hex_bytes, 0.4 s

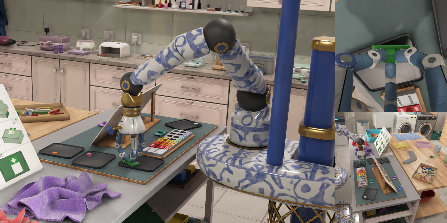R -97 571 1490, 1 100 -1, -25 1 97, 11, tips 0 -15 144, 11 7 143, -11 5 143. Base. Camera 608, 1 26 96, 100 -4 0

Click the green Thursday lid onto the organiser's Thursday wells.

7F980774F800800800FFF800800800800800800800800800800800800
